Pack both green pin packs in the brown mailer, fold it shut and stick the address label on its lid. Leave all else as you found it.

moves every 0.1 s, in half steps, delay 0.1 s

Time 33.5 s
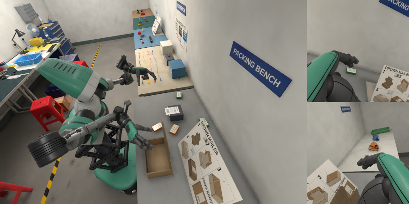C544 R478653341583554488503475403096t515488623i524605624m506606625r490540566l479539560e396605306 L473636436537550422409501458096t515512623i524395624m506394625r490460566l478461560e419679515

R501486470505508496500
R502484461506510493500e476510482
R501482454508512493500e471512481
R499482449510512492500e467516477
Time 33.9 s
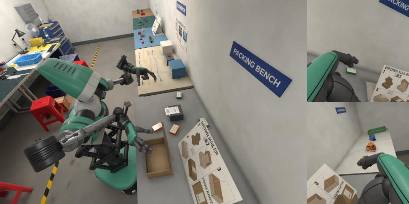C544 R479651335584552486497478402096t515488623i524605624m506606625r490540566l479539560e392607303 L473637436537550422409501458096t515512623i524395624m506394625r490460566l478461560e419679515

R498482441512514491500e465524471
R496482435513516490500e466528468
R495486433516516491500e466536468
R496490431516516491500
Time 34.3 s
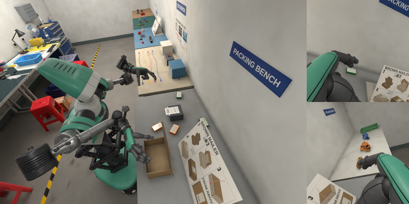C544 R479647323586548482486487402096t515488623i524605624m506606625r490540566l479539560e385612297 L473637436537550422409501458096t515512623i524395624m506394625r490460566l478461560e419679515

R496496431518514491500
R497502432520514490500
R499510438520512492500e479560468
R502516445521510494500e487568467
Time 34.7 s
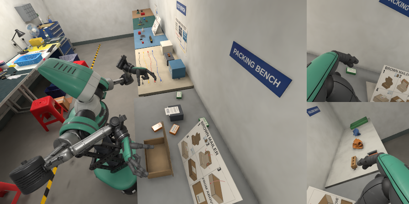C544 R478646308587545479476501403096t515488623i524605624m506606625r490540566l479539560e378621290 L473636436537550422409501458096t515512623i524395624m506394625r490460566l478461560e419679515

R508522454521506494500e494572470
R515528466523504493500e500570474
R523532478521500494500e513574478
R532534494519496494500e526574483
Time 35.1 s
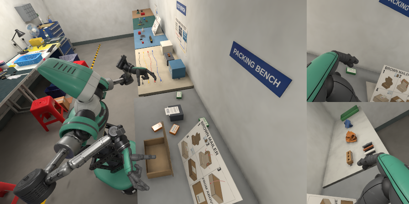C544 R479650299588543483473518406096t515488623i524605624m506606625r490540566l479539560e376636284 L473636436537550422409501458096t515512623i524395624m506394625r490460566l478461560e419679515

R541532512517492495500e536568488
R548530528516488496500e549564493
R554522543511484496500e556554499
R558514559507480497500e564548505
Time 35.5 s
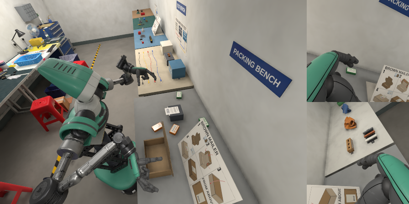C544 R487657300590542493478531407096t515488623i524605624m506606625r490540566l479539560e383650282 L473636436537550422409501458096t515512623i524395624m506394625r490460566l478461560e419679515

R560506571503478497500e571540511
R561494583498476494500e576524517
R560486592491476493500e575498522
R557480596485476495500e575484526
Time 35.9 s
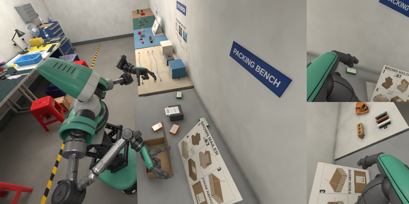C544 R500659315591540508494534406096t515488623i524605624m506606625r490540566l479539560e398658284 L473636436537550422409501458096t515512623i524395624m506394625r490460566l478461560e419679515

R556476596480476497500e572474529
R551480591471478498500e570468535
R548484578465484499500e566458541
R544490562460490501500e557450542
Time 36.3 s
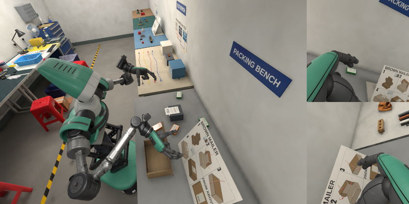C544 R512655334590540517510520403096t515488623i524605624m506606625r490540566l479539560e413653290 L473637436537550422409501458096t515512623i524395624m506394625r490460566l478461560e419679515

R542490546454494503500e549444543
R540490529450498505500e541444544 Le497500503
R536484516449502503500e532444543
R531480503451506500500e523442542
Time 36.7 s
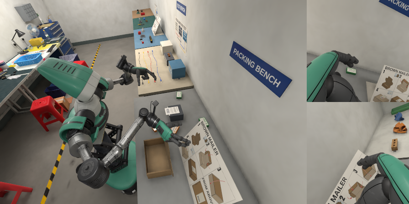C544 R521652344588546508515489402096t515488623i524605624m506606625r490540566l479539560e424642299 L473636436537550422409501458096t515512623i524395624m506394625r490460566l478461560e419679516

R529468493450510498500e516440541
R524456484451512496500e511438543
R520448479453514495500e505442541
R514444475455514494500e501450536
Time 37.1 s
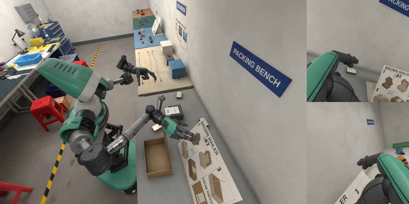C544 R527646343588545486509455411096t515488623i524605624m506606625r490540566l479539560e428630308 L473636436537550422409501458096t515512623i524395624m506394625r490460566l478461560e419679516

R510438472458516493500e496452534
R508434471460516492500e494452533
R503436471464516491500e493458531
R499436475468514491500e489462526
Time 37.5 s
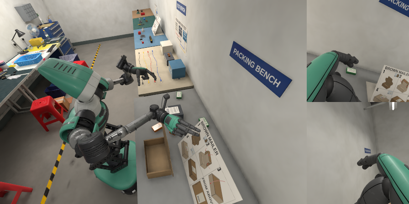C544 R530634336587533464498430429096t515488623i524605624m506606625r490540566l479539560e427620315 L473637436537550422409501458096t515512623i524395624m506394625r490460566l478461560e419679516

R495442476473514491500e490468523
R496446478477512492500e490474519
R495454483483510494500e491478516
R495466487485508495500e494484513
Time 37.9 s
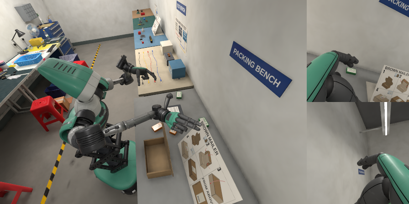C544 R529620330585519450487418445096t515488623i524605624m506606625r490540566l479539560e425613320 L473636436537550422409501458096t515512623i524395624m506394625r490460566l478461560e419679516

R494474491490506496500
R496486495495504498500
hold
hold
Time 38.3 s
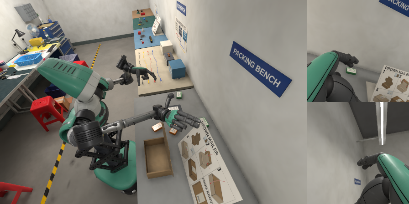C544 R528615328583513445482414452096t515488623i524605624m506606625r490540566l479539560e424610322 L473636436537550422409501458096t515512623i524395624m506394625r490460566l478461560e419679516

hold
B502502505
B506508518
B512516535
B518523551
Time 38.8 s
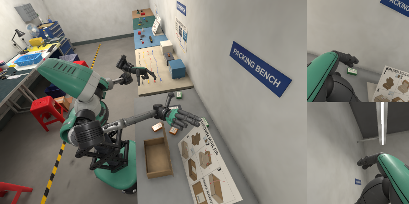C544 R530615331584513447483414451096t515488623i524605624m506606625r490540566l479539560e427610324 L473636438539550423410501456096t515512623i524395624m506394625r490460566l478461560e417679518

B522528563
B523531570
B523532570
B521529565
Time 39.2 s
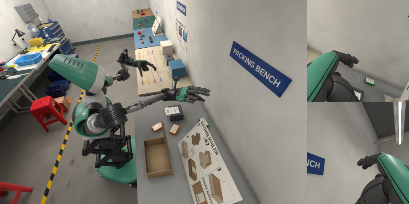C544 R549615374591514462492414450096t515488623i524605624m506606625r490540566l479539560e447610348 L475637470551550430419501441096t515512623i524395624m506394625r490460566l478461560e406679537

B518524555
B513518541
B508510523
hold
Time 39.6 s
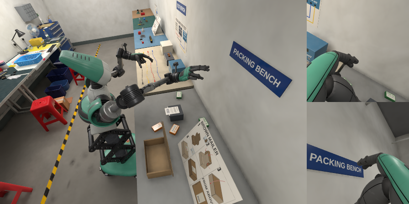C544 R558615419596513477500414449096t515488623i524605624m506606625r490540566l479539560e464610376 L469637500562550439430500429096t515512623i524395624m506394625r490460566l478461560e390679555

hold
hold
hold
hold
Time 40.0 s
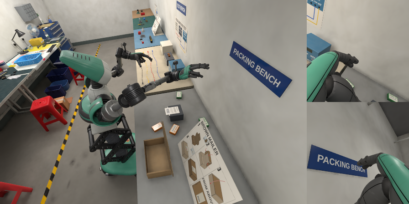C544 R558615417597514478500414449096t515488623i524605624m506606625r490540566l479539560e464610376 L469636499562550440430501428096t515512623i524395624m506394625r490460566l478461560e390679555

hold
hold
hold
R503488523516486502500
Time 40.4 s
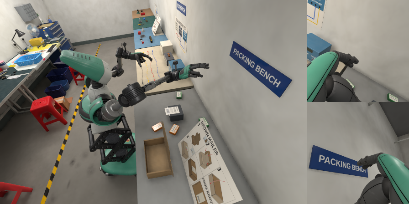C544 R558615419597513478500414449096t515488623i524605624m506606625r490540566l479539560e464610376 L469637500562550440430501428096t515512623i524395624m506394625r490460566l478461560e390679555

R506478553535472506500
R508468581551458510500
R508466596561448512500
R504466602567442516500
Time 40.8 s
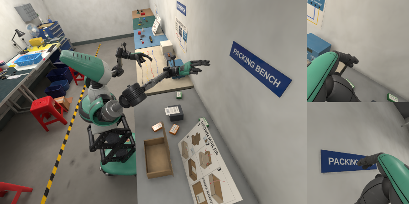C544 R560611429598519498513427433096t515488623i524605624m506606625r490540566l479539560e464611376 L469637500562550440430501428096t515512623i524395624m506394625r490460566l478461560e390679555

R500470603566440521500
R496472603565440524500
R493476602565440524500
R491478601566442525500
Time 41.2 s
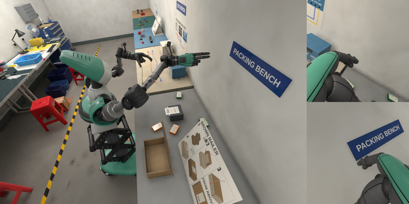C544 R560605452586521547551466421096t515488623i524605624m506606625r490540566l479539560e466614376 L469636500562550440430501428096t515512623i524395624m506394625r490460566l478461560e390679555

R491482596565442528500e516520507
R489484592566444530500
R487486587568446529500
R489490580568448531500
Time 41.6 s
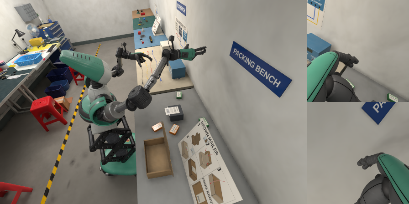C544 R557600473557503582581512443096t515488623i524605624m506606625r490540566l479539560e470618378 L469636500562550440430501428096t515512623i524395624m506394625r490460566l478461560e390679555

R490490573569450533500
R494492565571452532500
R495496558572454534500e524550527
R500500548572456536500e523556530
